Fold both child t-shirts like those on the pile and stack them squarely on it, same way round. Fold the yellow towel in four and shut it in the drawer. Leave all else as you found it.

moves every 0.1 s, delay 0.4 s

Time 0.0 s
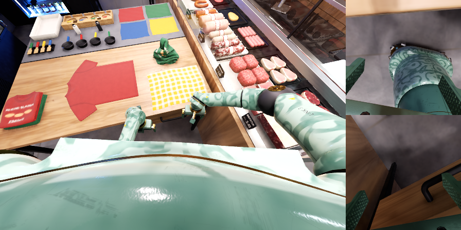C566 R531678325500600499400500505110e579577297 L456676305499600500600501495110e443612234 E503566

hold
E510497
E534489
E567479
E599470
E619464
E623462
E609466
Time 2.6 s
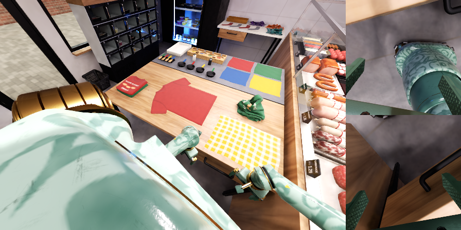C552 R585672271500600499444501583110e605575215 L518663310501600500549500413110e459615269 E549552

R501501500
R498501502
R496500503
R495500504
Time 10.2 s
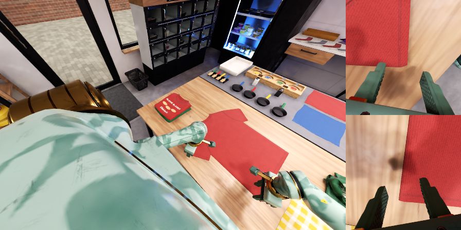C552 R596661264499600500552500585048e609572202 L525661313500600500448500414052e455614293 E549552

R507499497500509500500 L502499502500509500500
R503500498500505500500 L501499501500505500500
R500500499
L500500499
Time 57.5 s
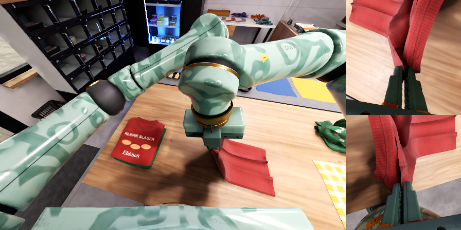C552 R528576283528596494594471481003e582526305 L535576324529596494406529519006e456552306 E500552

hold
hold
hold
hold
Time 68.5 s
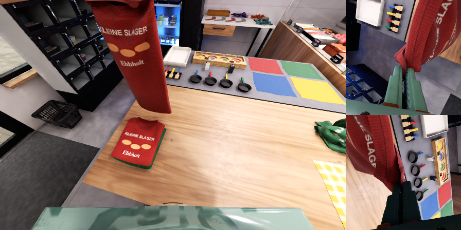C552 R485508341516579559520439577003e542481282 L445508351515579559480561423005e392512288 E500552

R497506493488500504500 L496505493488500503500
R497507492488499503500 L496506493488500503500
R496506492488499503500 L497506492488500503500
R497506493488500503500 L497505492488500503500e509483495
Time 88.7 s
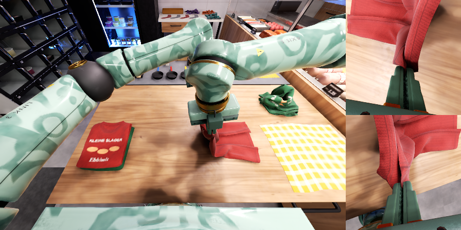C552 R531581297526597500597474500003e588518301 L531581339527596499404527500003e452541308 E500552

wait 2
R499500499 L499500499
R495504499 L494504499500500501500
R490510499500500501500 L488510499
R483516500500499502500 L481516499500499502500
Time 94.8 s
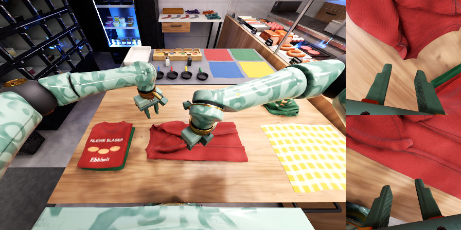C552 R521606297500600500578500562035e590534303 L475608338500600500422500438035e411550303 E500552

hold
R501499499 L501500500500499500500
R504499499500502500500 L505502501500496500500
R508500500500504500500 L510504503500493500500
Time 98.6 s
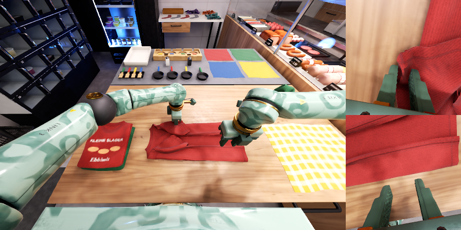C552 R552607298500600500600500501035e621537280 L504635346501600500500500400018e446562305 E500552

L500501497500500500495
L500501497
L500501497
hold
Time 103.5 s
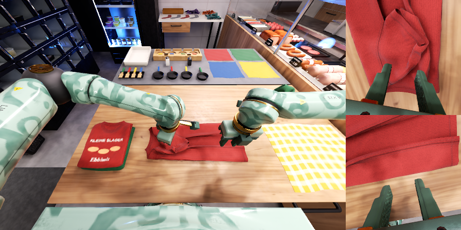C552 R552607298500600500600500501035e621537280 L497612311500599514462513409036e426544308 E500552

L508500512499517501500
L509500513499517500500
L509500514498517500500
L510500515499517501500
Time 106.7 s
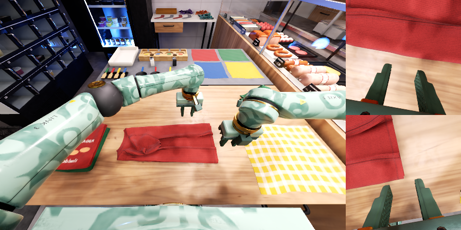C552 R552607298500600500600500501035e618537280 L517613341500600500400500500036e451554306 E500552

B501486500
hold
hold
hold
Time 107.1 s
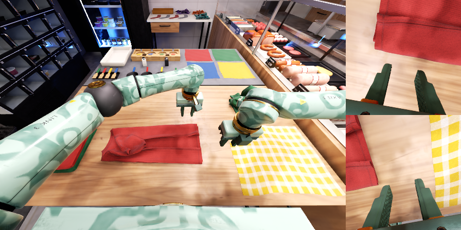C552 R552607298500600500600500501035e619536280 L517613341500600500400500500036e452554306 E500552

hold
hold
hold
hold
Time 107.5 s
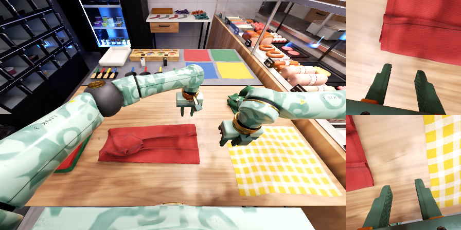C552 R552607298500600500600500501035e621537280 L517613342500600500400500500036e454554306 E500552

R494505498 L502503499
R487511497500500501500 L505508498500500501500
R479518495500500503500 L508513498500500502500
R474522494500501503500 L511516497500500503500
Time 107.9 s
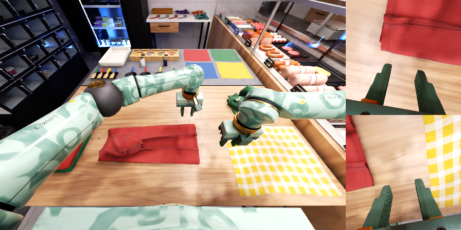C552 R552607298500600500600500501035e621537280 L517613342500600500400500500036e454554306 E500552

R473524494500501503500 L512517496500500503500
R472525493500500503500 L511517497501500503500
R472525493500500503500 L511517497501501502500
R473523494501500503500 L511517497500501502500
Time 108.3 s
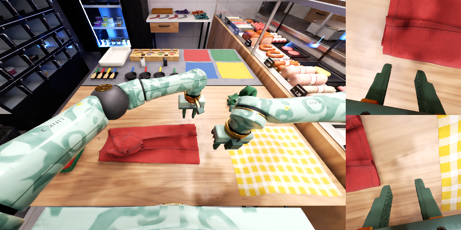C552 R545613296498600500600502501035e617540284 L520617341498600500400498500036e457555305 E500552

R478519495501500503500 L509514498500500502500
R484513496 L507509499
R492506498500500502500 L504504499501500501500
R497501499500500501500
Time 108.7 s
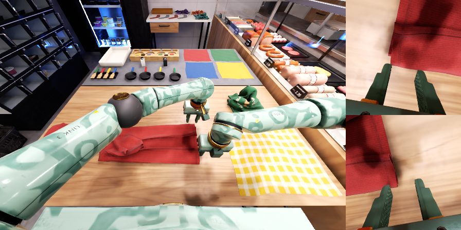C552 R533624294494600500600506500035e608550292 L525625340493600500400493500036e467559301 E500552

hold
hold
R500507501 L499506497
R500514501 L499512494
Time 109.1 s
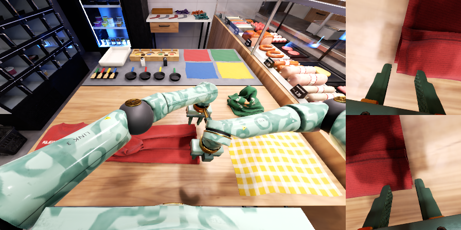C552 R527629292491600500600509500035e602556294 L527629339491600500400491500036e475560296 E500552

R501517501 L499515493
R500515502 L499513493500500499500
R500508501500501500500 L499507495
R500502500 L499502498
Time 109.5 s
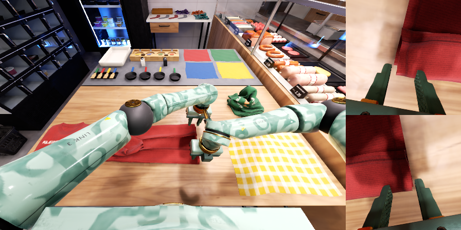C552 R527631293491600500600509500035e602557294 L527631338491600500400491500036e475561296 E500552

hold
hold
hold
R500500499 L500501500
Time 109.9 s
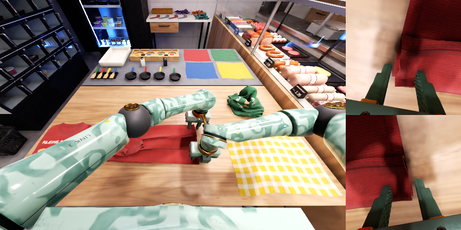C552 R527636293491600500600509499035e601560293 L527636336492600500400492500036e473564296 E500552

R500502499 L500502500
R500503499 L500503499
R499502500500500500496 L499503499500500500495
R499502500 L499503500
R499503500500500500493 L499503500500500500490
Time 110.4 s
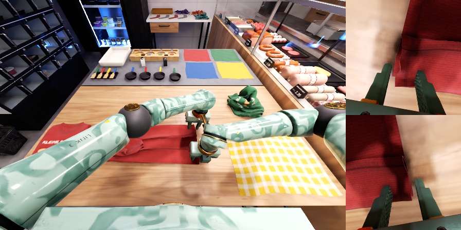C552 R527637293491600500600509499035e601560293 L527636336492600500400492500036e473564296 E500552

R499503500 L499503500500499500490
R499502500500500500490 L499503500500499499495
R499502500500500499490 L498503499
R499503500500500499495 L498503500500500500492
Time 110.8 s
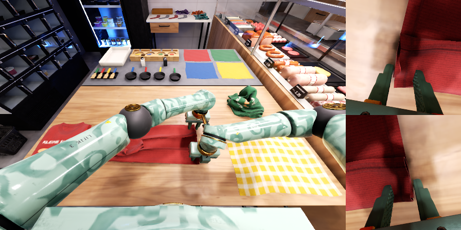C552 R527638293491600500600509499031e601561293 L527636336492600500400492500031e474565296 E500552

L498503500
R499503499500500500494 L498503500500500500496
R498502500 L498503500
L498503500
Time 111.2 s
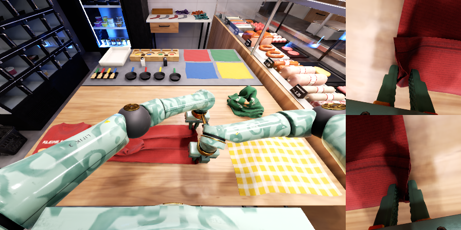C552 R526637293491600500600509499016e600561294 L526636336492600500400492500018e472565296 E500552

R498503499 L497502500
hold
R499502500499500500490 L498503500
L498503500
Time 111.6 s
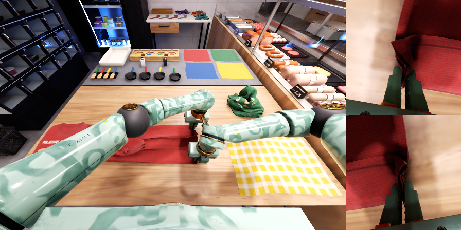C552 R526637294491600501600509499006e600561294 L526636336492600500400492500007e472565297 E500552

hold
hold
R499501499 L498502500
R498495499500499499500 L496498500
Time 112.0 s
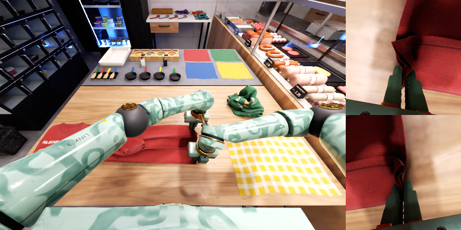C552 R525637293491600500600509499004e600561294 L525636336492600500400492500007e471565297 E500552

R495488500500499498500 L494492500499500499500
R491479500500500497500 L491483499499500498495
R488472499500500497500 L488475499500500498500
R487470499500499497500 L486471499500500498500
R485471499500500497500 L485471499499500497500
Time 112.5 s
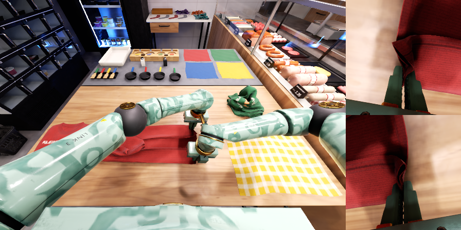C552 R525636293492600500600508500004e599561294 L524635336492600500400492500006e470565297 E500552

R483472500500500497500 L484472499499500497500
R482473500499500496500 L482472499500500497500
R481474500499500496500 L481474498499500497500
R479474499500500497500 L480475499499500496500
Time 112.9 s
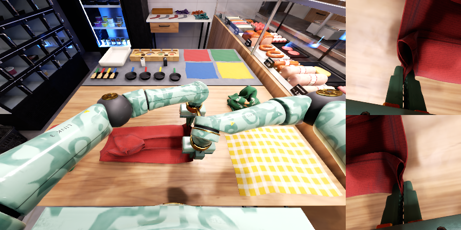C552 R520624293496600500600504500004e593555299 L519624336496600500400496500004e459561303 E500552

R479476499500500497500 L479476499500500496500
R478477500500500496500 L478476498500500496500
R476478500500500496500 L477478498499500496500
R474480499500500496500 L475479499499500496500
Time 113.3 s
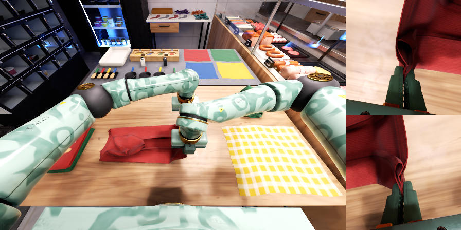C552 R511612293502600500600498500004e583548305 L511612335501600500400501500004e446556307 E500552

R473483499500500496500 L473482499499500497500
R472485500500500496500 L472484498500500497500
R471487500500500497500 L471487498500500496500
R470488499500500497500 L471489498499500496500
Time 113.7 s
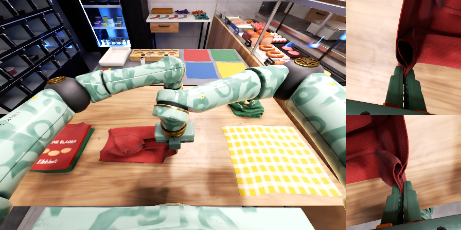C552 R501602293507600500600493500004e569540308 L501602335507600500400507500004e432551307 E500552

R470490500501500497500 L471491498499500497500
R471493500501500497500 L471492499500500497500
R476495500500500498500 L475495499500500497500
R483497500500500499500 L483498499
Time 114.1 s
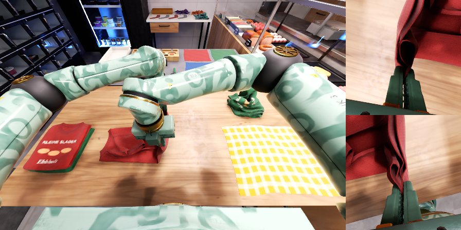C552 R488595293513599500599487500004e554535309 L488595335513599500401513500004e417549305 E500552

R492499500 L492499499
R498500500
hold
R500500499
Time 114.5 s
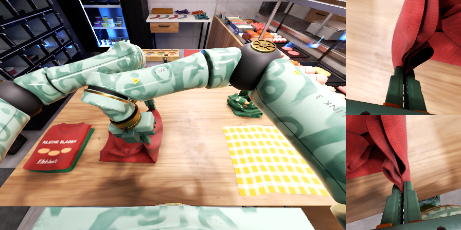C552 R477593294518598500598482500004e539531306 L477593334517598500402517500004e405549300 E500552

L500499500
hold
hold
hold
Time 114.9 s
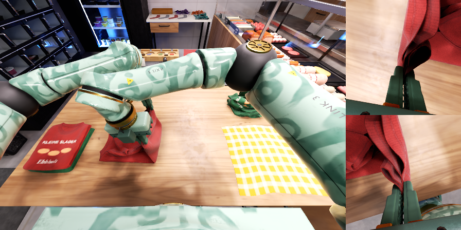C552 R475593294518598500598482500004e537531305 L475593334517599500401517500004e403549299 E500552

R502499500 L502500499 B500501500
R503499500 L503500499 B500502500
R503500499 L503500500 B500503500
R504500499 L504499500 B500505500
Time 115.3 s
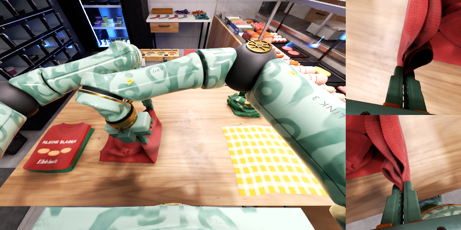C552 R475593293518598500598482500004e537531305 L475593334517599500401517500004e403549299 E500552

R506500500 L506499500 B500506500
R507499500 L506500500 B500506500
R508499499 L507500499 B500507500
R509499499500500499500 L509499499 B500509500
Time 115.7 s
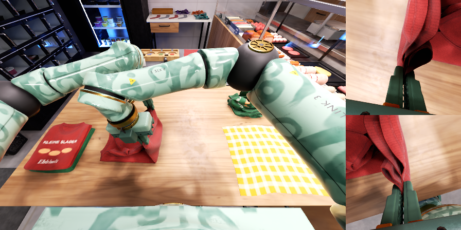C552 R476593293517598500598483500004e538531305 L476593334517599500401517500004e404549300 E500552

R509500499 L510499500 B500510500
R509500500 L510499500500500499500 B500510500
R511500500 L511499499 B500511500
R513499499 L512500499 B500512500
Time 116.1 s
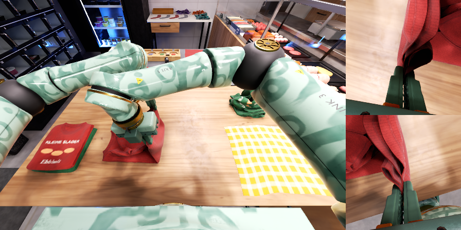C552 R480592294517598500598483500004e541531306 L479593334517599500401517500004e406549301 E500552

R512499499 L512500500 B500512500
R512500500 L513499500 B500513500
R514500500 L514499499 B500514500
R515499499 L515500499 B500515500
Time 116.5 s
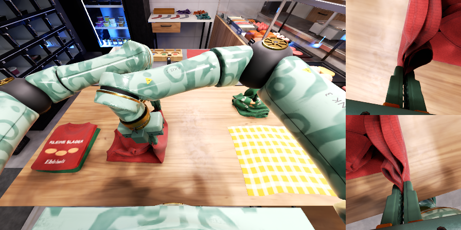C552 R484593294518598500598482500004e545531307 L484593334518598500402518500004e410549302 E500552

R515499499 L515500499 B500515500
R516500499 L515499499 B500515500
R516500500 L516499500 B500516500
R516499500 L516500500 B500516500
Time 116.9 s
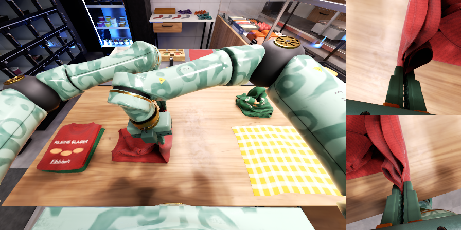C552 R490593294518598500598482500004e551530308 L490593334518598500402518500004e415548304 E500552

R516499499 L516500500 B500516500
R517500499 L517499499 B500517500
R517500499 L517499499 B500517500
R516499500 L516499499 B500516500
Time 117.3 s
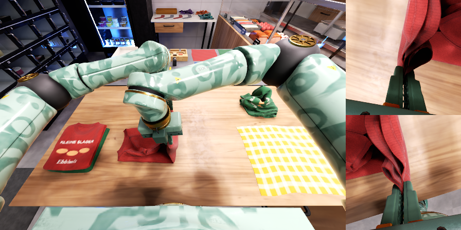C552 R497593294518598500598482500004e558530309 L497593334518598500402518500004e421548306 E500552

R517499500 L517499500 B500516500
R517500499 L517499500 B500517500
R517500499 L516499499 B500517500
R515499500 L515500499 B500516500
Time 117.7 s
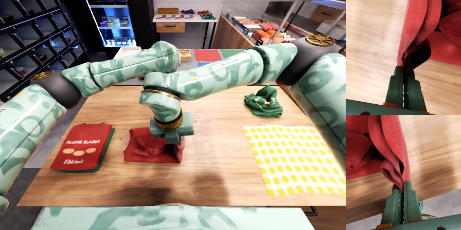C552 R505593294518598500598482500004e565530308 L505593334518598499402518500004e428548307 E500552

R515499500 L516500500 B500516500
R516500499 L516499500 B500515500
R515500499 L515499500 B500515500
R514500499 L514500499 B500515500
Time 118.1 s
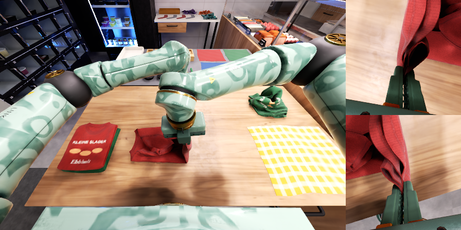C552 R512593294518598500598482500004e573529308 L512593334518598499402518500004e435547308 E500552

R514499500 L513500499 B500514500
R513499500 L513499500 B500513500
R513500500 L514499500 B500513500
R512500499 L512499500 B500512500
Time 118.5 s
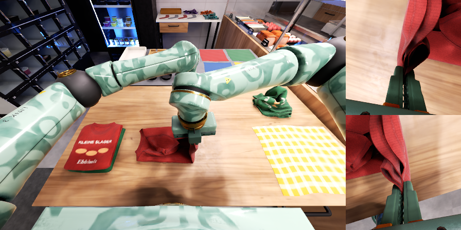C552 R519593294518598500598482500004e580529306 L519593334518598499402518500004e442547308 E500552

R511499499 L510499499 B500511500
R510499500 L510499499 B500510500
R509500500 L510500499 B500509500
R508500499 L508500500 B500508500
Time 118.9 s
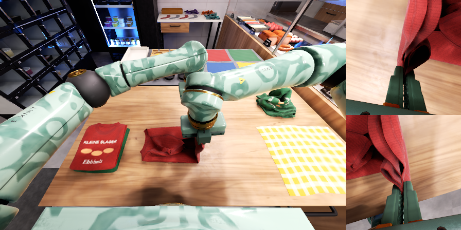C552 R525593294518598500598482500004e586528304 L525593334518598499402518500004e448547308 E500552

R507499499 L507500500 B500508500
R506499499 L506499500 B500507500
R505500499 L505499499 B500505500
R505500500 L505499499 B500504500
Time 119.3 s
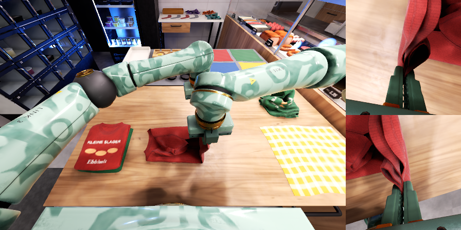C552 R529593294518598500598482500004e590528302 L529593334518598499402518500004e452547307 E500552

R504499500 L504500500 B500503500
R502499499 L502499500 B500502500
R501500499 L501499499
hold
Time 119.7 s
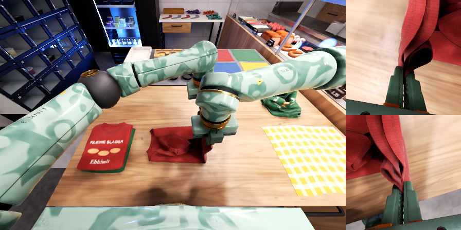C552 R532593293518598500598482500004e593528301 L532593334518598499402518500004e455546307 E500552

hold
hold
hold
hold
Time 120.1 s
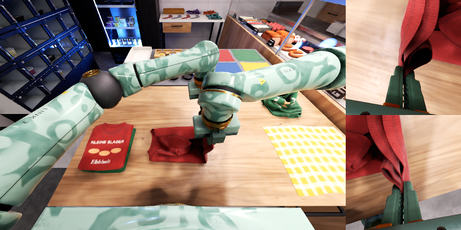C552 R533593294518598500598482500004e594528301 L532593334518598499402518500004e456546307 E500552

R493499499 L494499498500500499500
R485499499500501499500 L486499496
R476502500500501498500 L477503497500500498500
R470506500500500497500 L471507498500500497500
R469509499500500497500 L469509499500501497500
R469510499500500498500 L469510499500501497500
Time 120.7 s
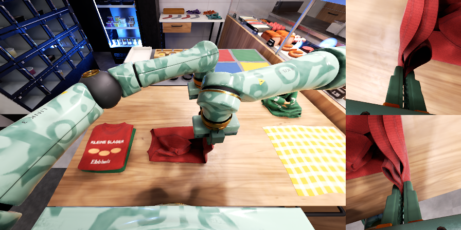C552 R531593293518598500598482500004e592528301 L531592334518598500402518500004e454547307 E500552

R471512499500500498500 L470511498499500497500
R472514499500500497500 L471514498499500497500
R472516499501500497500 L472516498500500497500
R473517500501500498500 L473517498500500497500
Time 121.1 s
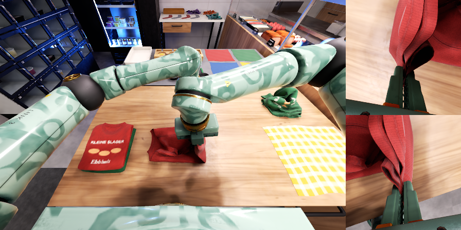C552 R520595293522597499597478499004e578529306 L520595333522598500402522501004e440551308 E500552

R475519500500500498500 L475519498500500497500
R476521499500500498500 L477521499500500498500
R477522499500499498500 L477523499500500498500
R478523499500499498500 L477524499500500498500
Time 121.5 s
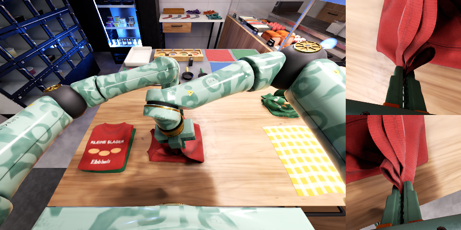C552 R507601293527596500596473499004e561533309 L507601333527596500404527501004e425557305 E500552

R479524499501500498500 L479524498500500498500
R480525499501500498500 L481525499500500498500
R482526500 L482526499500500498500
R484526500500500499500 L484527499
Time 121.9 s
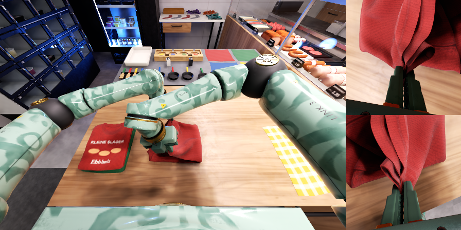C552 R496611293531595499595469500004e547539308 L496611332530595500405530501004e414564300 E500552

R488522499 L488522499501500499500
R493516499 L492516500
R497508500 L497507500
hold
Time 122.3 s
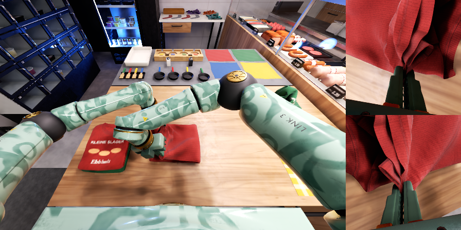C552 R487623293534594500594466500004e536547305 L487622332533594499406533501004e407571294 E500552

L500500499
hold
hold
hold
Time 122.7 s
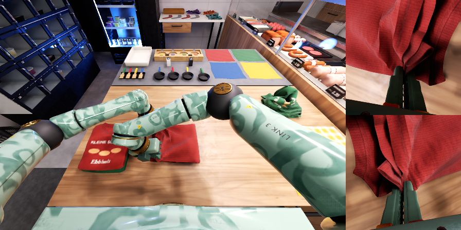C552 R483630293534594500594466500004e531552302 L483630332534594500406534501004e405575290 E500552

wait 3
R500501498 L500500502499500499500
R499503496 L500501504
R498502496 L500502504
R499501496500500500514 L499501503500499500514
R499499497 L499499502
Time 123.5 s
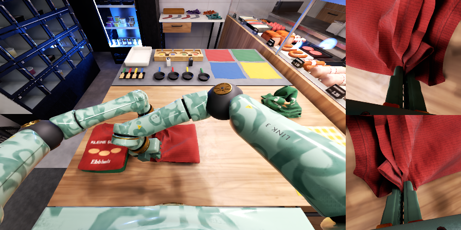C552 R483630293534594500594466500004e531552302 L483630332534594500406534501004e405575290 E500552

R499498499500501500513 L499498501501500500518
R497497500 L497497500
R495496500 L494496499
R491495500500500501500 L491496499500500502500
